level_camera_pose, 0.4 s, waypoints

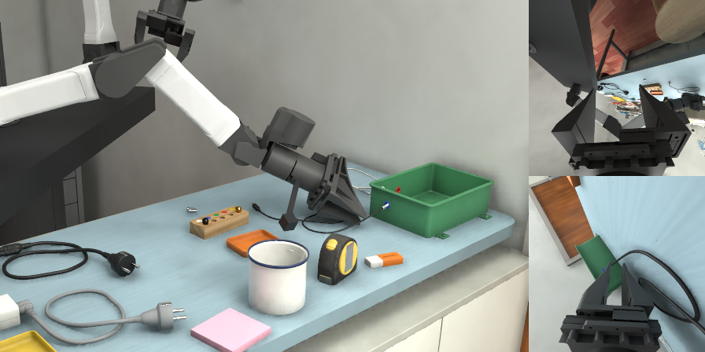R 181 494 1168, 91 42 -1, -36 79 50, 20. L -235 298 1527, -19 77 -60, 96 28 6, 75. Camera 514, 1 34 94, 100 -2 0
R545624542591542499464579550020 L441575632481577440596528506075

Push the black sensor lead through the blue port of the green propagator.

R541623538588548494464574557020
